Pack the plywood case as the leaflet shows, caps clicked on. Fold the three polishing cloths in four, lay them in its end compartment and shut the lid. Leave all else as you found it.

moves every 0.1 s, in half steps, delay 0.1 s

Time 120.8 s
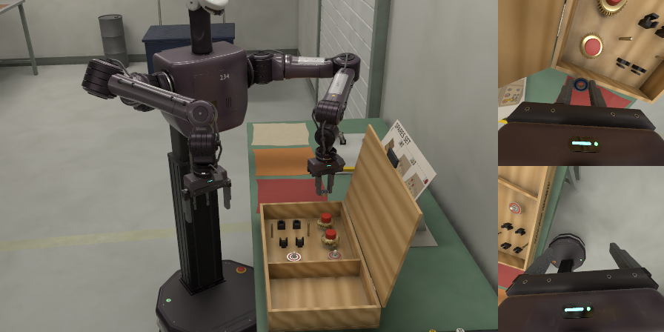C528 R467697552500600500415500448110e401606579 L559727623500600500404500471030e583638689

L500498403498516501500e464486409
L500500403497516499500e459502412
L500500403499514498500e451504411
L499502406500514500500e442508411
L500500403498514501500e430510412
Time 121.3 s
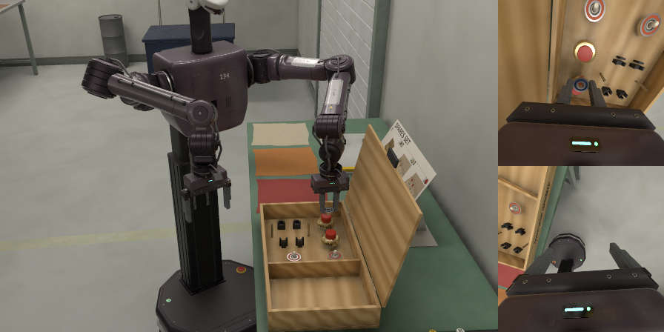C528 R467697552500600500415500447110e401605579 L559728595500600500401500486030e572633663

L501500405499512498500
L502504413499510498500
L501510423499508498500e389530419
L502522444e392542434
L502532466497502499500
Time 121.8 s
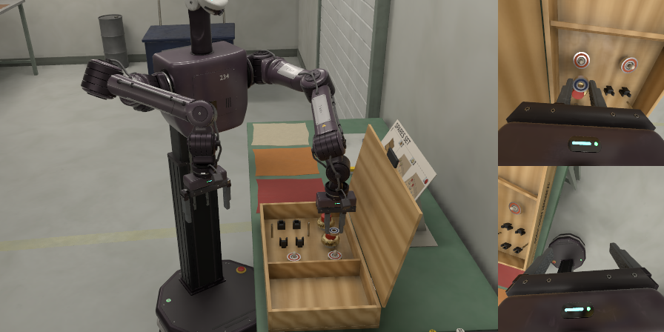C528 R467697552500600500415500448110e400605579 L559730569500600501400500498030e548638640

L501536487497502499500
L500528500
L501516509
hold
hold
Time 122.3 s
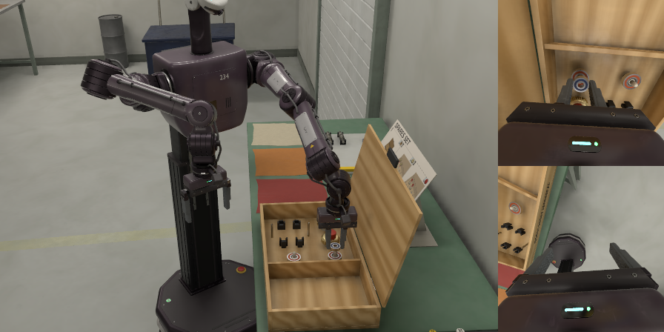C528 R467697552500600500415500447110e401605579 L559738563500600500400500499030e535648634

hold
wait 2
L500498512
L501500513
L501504513
L500506512
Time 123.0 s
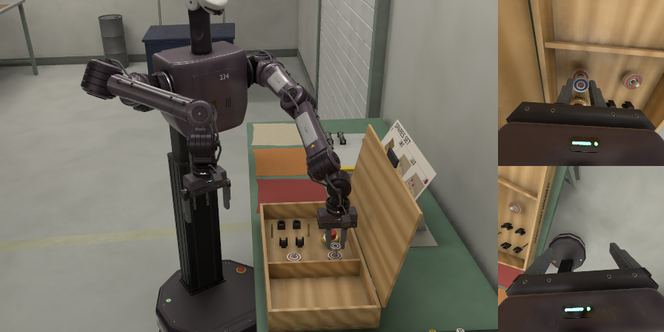C528 R467697552500600500415500448110e400605579 L560738563500600500400500499030e536647634

L498506508
L498504508
L498504508
L499504510
L498504508
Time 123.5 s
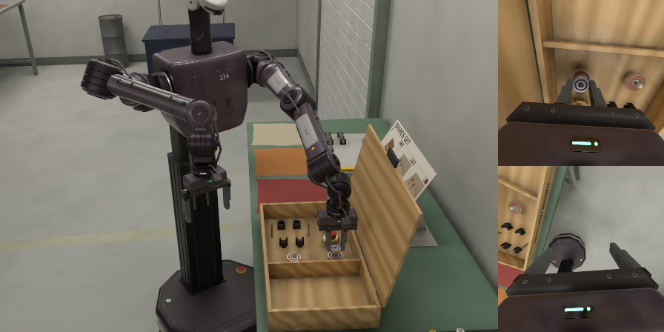C528 R467697552500600500415500447110e400605579 L560740564500600500400500499030e536649634

L499506510
L498506508
L498504508
L498504508
L499504510
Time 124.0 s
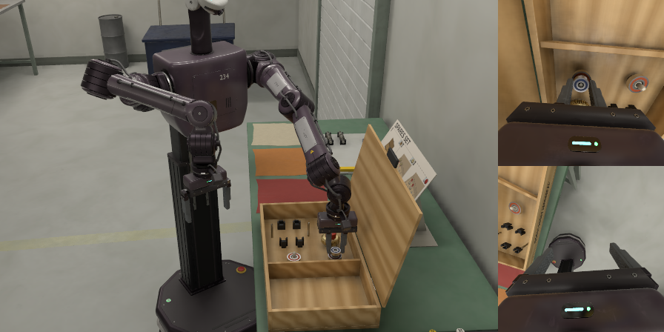C528 R467697552500600500415500447110e400605579 L560742564500600500400500499030e534651634

L498504508
L498504508
L498504508
L499504510
L499502510
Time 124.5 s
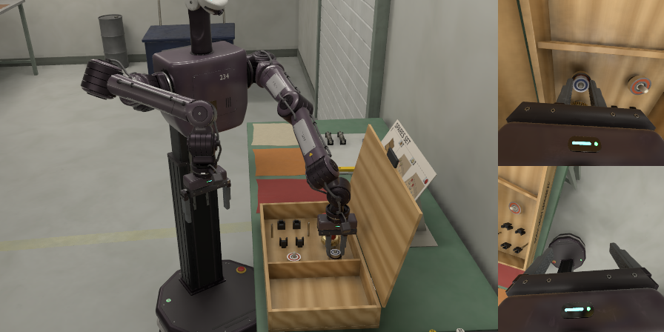C528 R467697552500600500415500447110e400605579 L560744564500600500400500499030e533653634

hold
hold
L498500508500500500516
hold
hold
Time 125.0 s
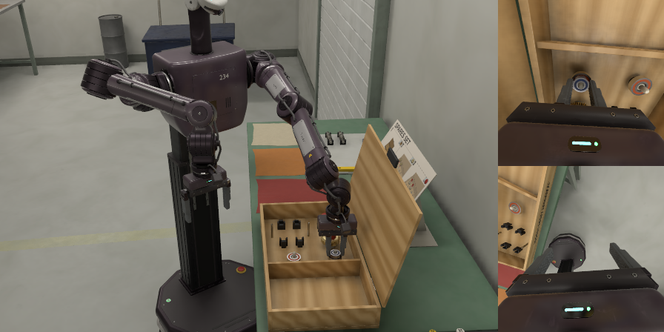C528 R467697552500600500415500447110e401605579 L560745564500600500400500499030e533653634

hold
hold
hold
hold
hold
hold
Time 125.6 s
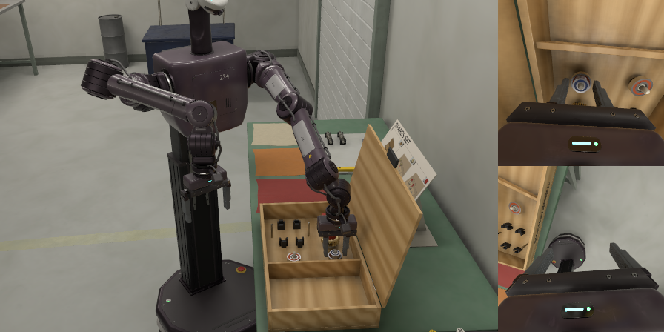C528 R467697552500600500415500447110e401605579 L560745564500600500400500499046e533653634

L499482510
L499466510
L500448512
L499442517501500502500
L499450536501498502500
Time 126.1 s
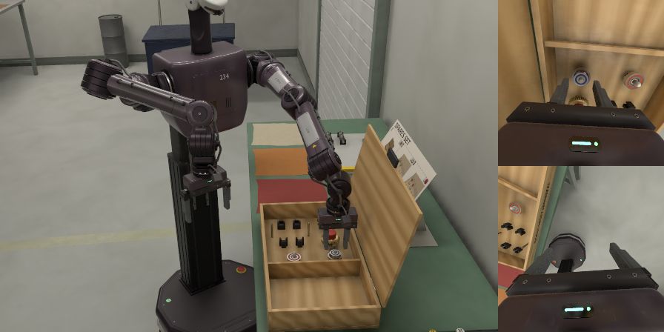C528 R467697551500600500415500448110e400605579 L560737564500600500400500499046e536648634

L498462553
L499466558500498500500
L498480572500496500500
L495490589501494502500
L495496598501494502500e568476573
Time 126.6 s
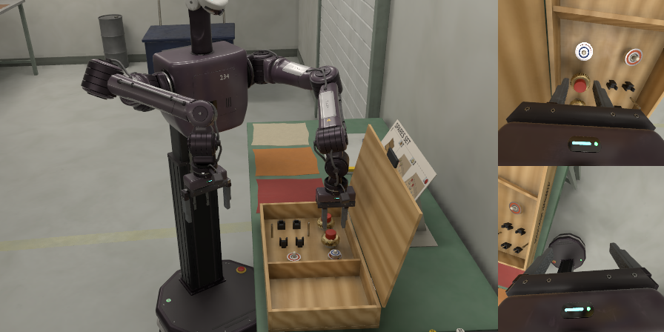C528 R467697552500600500415500447110e401605579 L560728579500600500400500496046e559637648

L496498602500494500500e556470573
L495498605501492502500
L495498605501492502500
L498498601501492502500
L498498601503492501500
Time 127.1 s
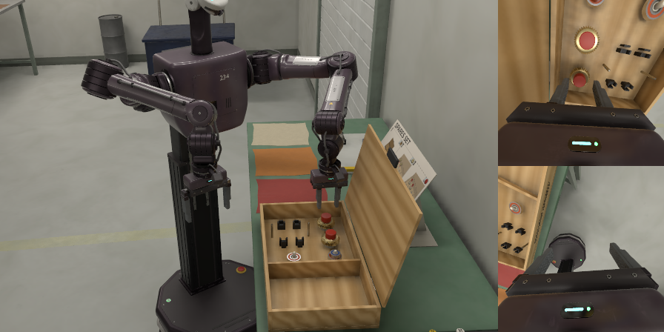C528 R467697552500600500415500448110e400606579 L559727607500600499401500488046e576632672

L499498600502490499500e526500578
L502498600500490500500e521498586
L508498602501490502500
L514498600501490502500
L517500598500490500500
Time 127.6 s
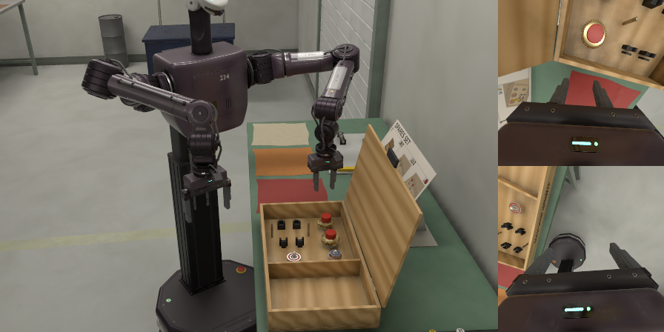C528 R467697552500600500415500447110e401606579 L560727634500600500402500479046e583632697

L522500595502488499500
L527498594502488499500
L531498594500488500500
L536500594500488500500
L539500591501488502500
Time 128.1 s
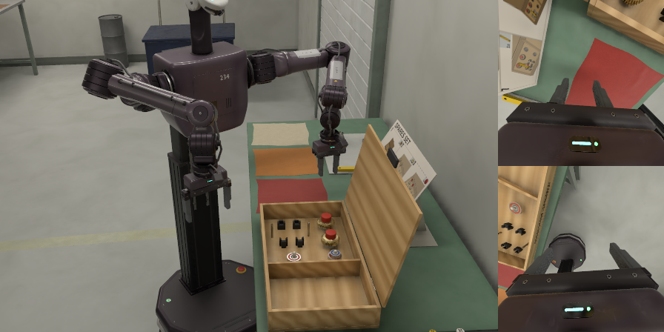C528 R467697552500600500415500447110e401606579 L568727661500600499405500468046e580638728

L541498590503486501500
L541498590502486499500
L540500589500488500500e446500575
L540500589500488500500e449482561
L542500589502488499500e454472551
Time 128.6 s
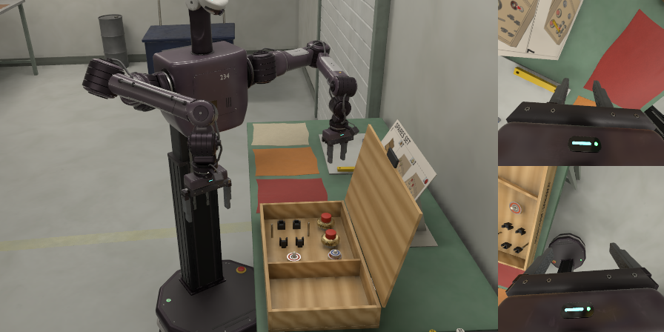C528 R467697552500600500415500447110e401606579 L580727686499600499410499457046e565643754

Re506500498 L544500588501488497500e455464541
L544500588501490497500e460456530
L543498586500490500500e468454520
L545498585500490500500e474460514
L545500585500490500500e481462507
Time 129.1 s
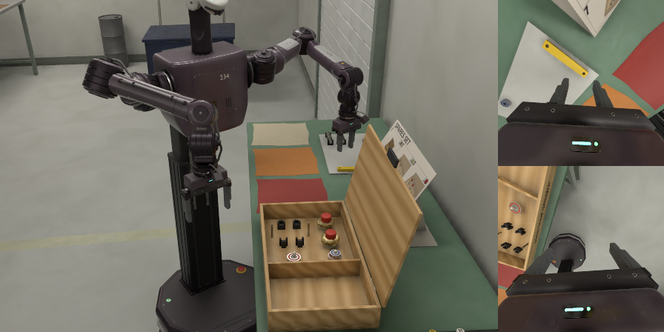C528 R467697552500600500415500447110e401606579 L592728711499600500415499447046e552633765

L544500588500488500500e484474505
L544500588501488497500e485488507
L543500586501490497500e490498506
L543498586500492500500
L544500588500490500500
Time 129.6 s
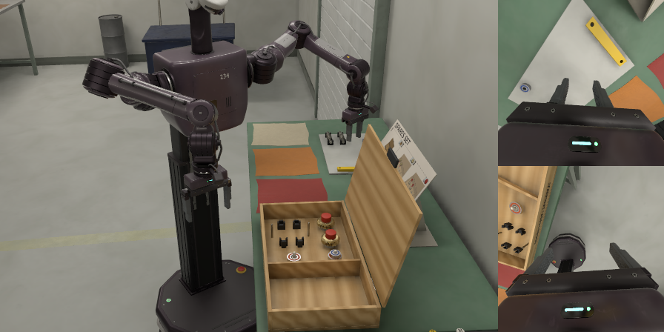C528 R467697552500600500415500448110e401605579 L605728735500600500421500439046e547627768

L543500586500490500500
L545498585502492499500
L545500585502492499500
L544500588502492499500
L543502586499494498500
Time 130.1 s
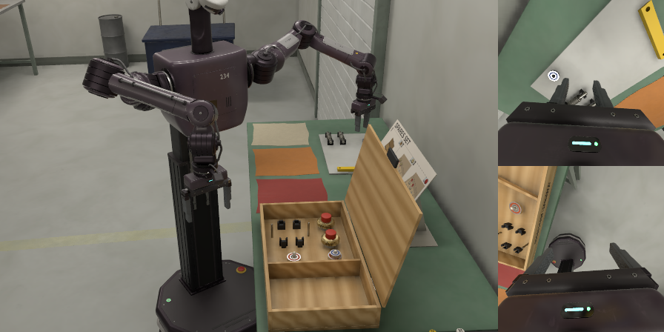C528 R467697552500600500415500448110e401605579 L618728760499600500426499432046e550626765

L538518578500494500500
L533536564
L521548541502498499500
L508552521
L500544507
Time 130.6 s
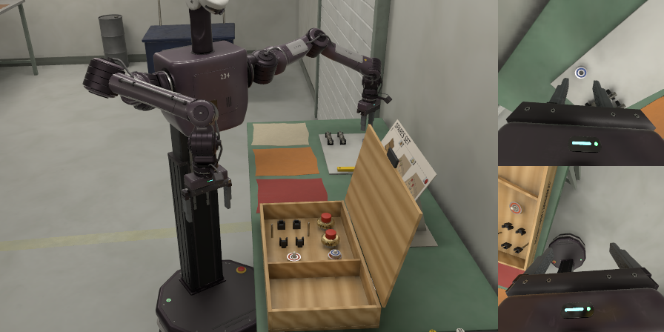C528 R468697552500600500415500447110e401605579 L627738777499600500429499430046e561633757

L497532502
L497518499
hold
L497498499
hold
hold
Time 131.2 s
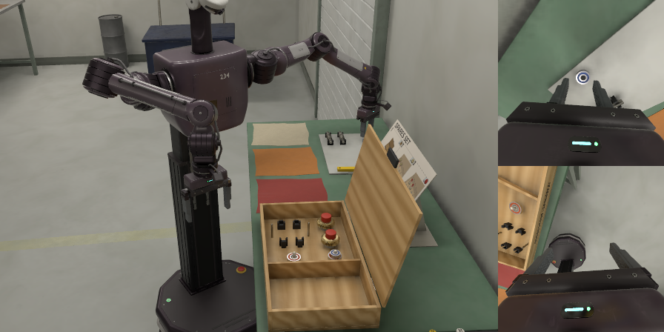C528 R467697552500600500415500448110e401605579 L627744777499600500429500430046e564636755

L496502500
L497506499
L498512497
L495518496
L495520496
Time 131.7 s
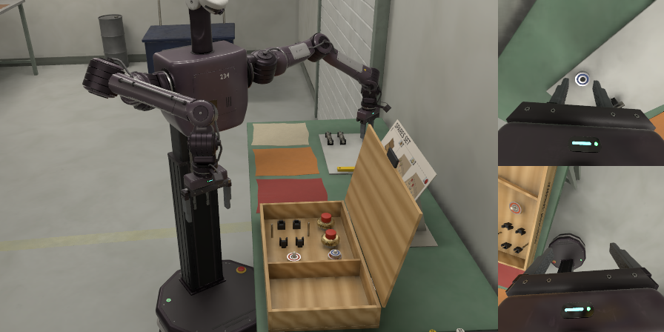C528 R467697552500600500415500448110e401605579 L627747776499600500429500430046e564637754

L496518498
L496514498
L496510498
hold
hold
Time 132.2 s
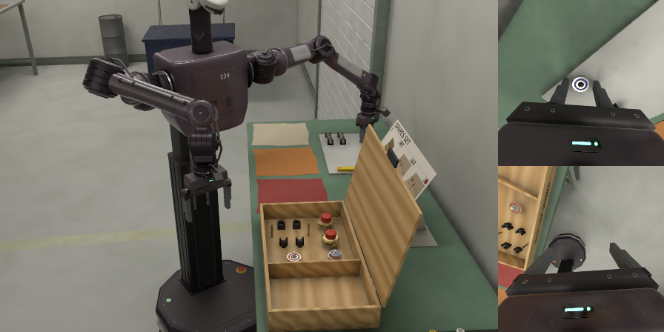C528 R467697552500600500415500447110e401605579 L627751776499600500429500430046e566639753

hold
L497498502499500498460
L498498501499500498460
L497498499500500500460
hold
L496498500500500500465
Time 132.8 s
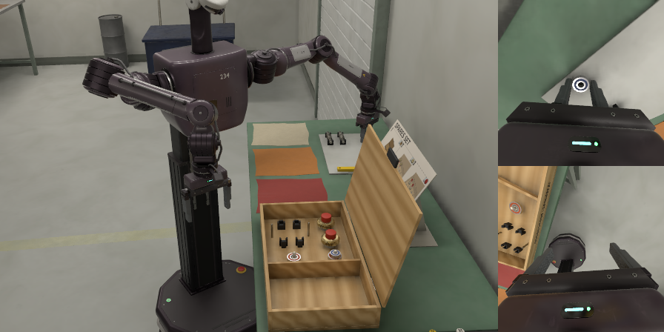C528 R467697552500600500415500448110e401605579 L627751776500600500429500430031e566639753

hold
hold
L498498501
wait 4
L497482499
L497466499
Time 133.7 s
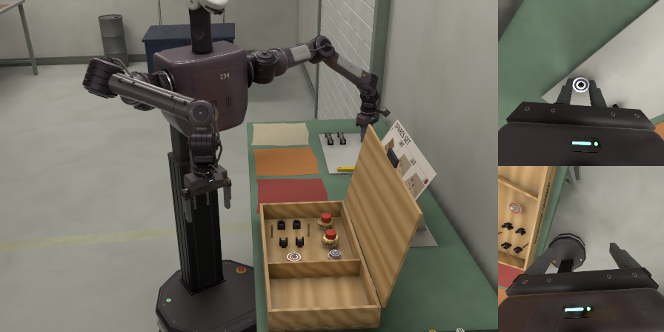C528 R467697552500600500415500448110e401605579 L627751776500600500429500430031e566639753

L496450500
L494436499e481480519
L488424484e469474529
L480422468500500500500
L469442447500504500500
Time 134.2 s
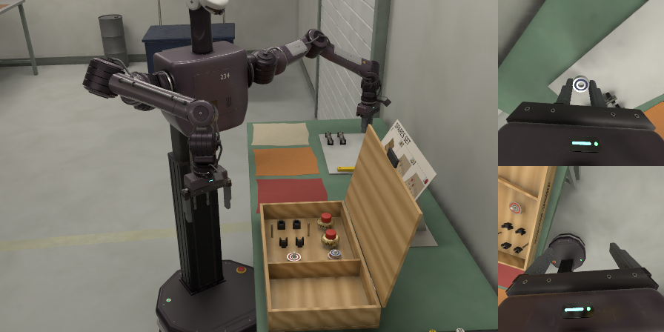C528 R467697552500600500415500448110e401606579 L626737774500600500429500430031e559633759

L458468427500506500500
L454486416500506500500
L453496414498506501500
L451498415498508501500
L451498415500508500500
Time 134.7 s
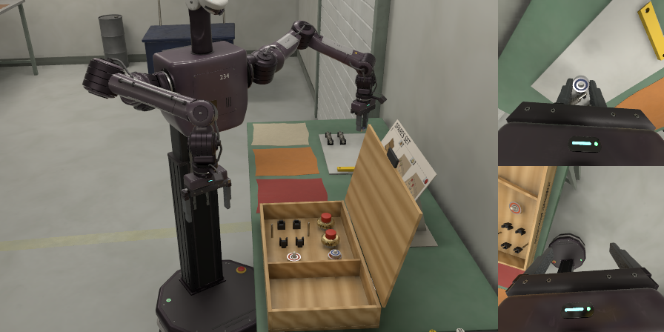C528 R467697552500600500415500448110e401606579 L616728754500600500425501433031e549627766

L451498415500508500500
L451498415498508501500e499510503
L451498415498508501500e504512500
L453498414500510500500e513510494
L451498415500510500500
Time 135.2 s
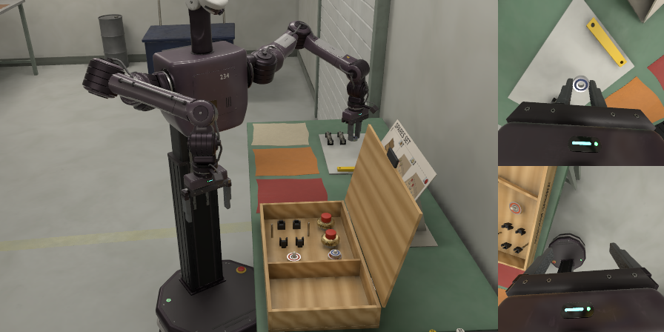C528 R467697552500600500415500448110e401606579 L603728730500600500420500439031e547627768

L453496414498510501500
L452496417498510501500
L452498417500510500500
L453498414500510500500
L453498414500510500500
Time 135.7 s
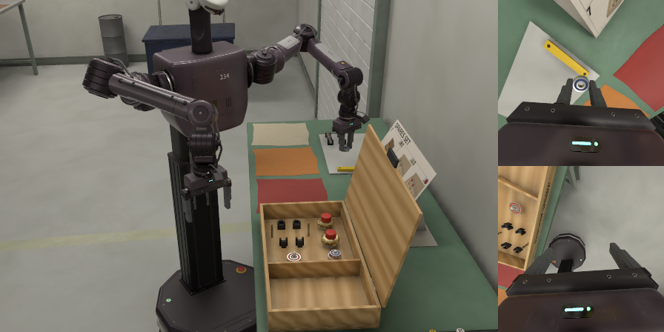C528 R467697552500600500415500447110e401606579 L590728706500600500415501447031e554630764

L453498414500510500500
L454498416498512501500
L454498416498512501500
L454498416500512500500
L456498412500512500500
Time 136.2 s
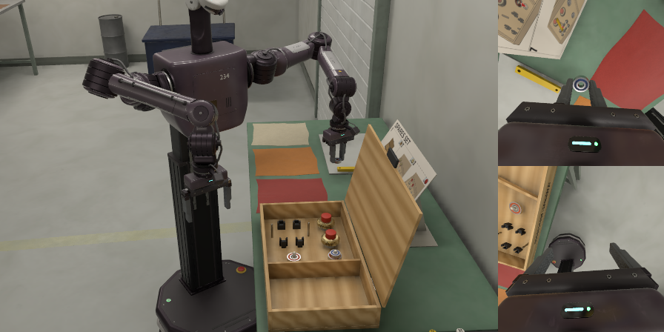C528 R467697552500600500415500447110e401605579 L578728682500600500410500457031e567636751

L458498411500512500500
L458498411500512500500
L457498414500512500500e538526403
L460498414499512498500e529518396
L460498411499512498500e523508393
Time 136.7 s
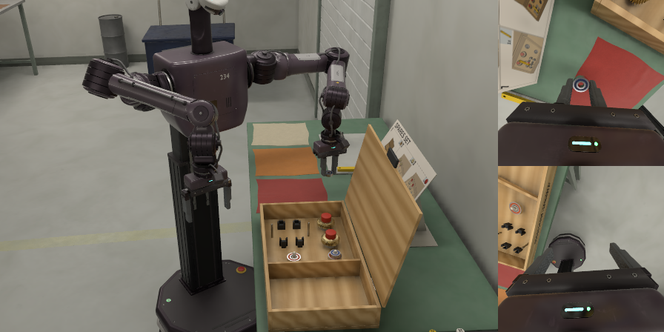C528 R467697552500600500415500447110e401605579 L567728657500600501405500468031e580644727

L459498412498512501500e514496392
L459498412498510501500e506484390
L459500412500510500500e498470385
L460500411500510500500e489462386
L462498413500510500500e479456392
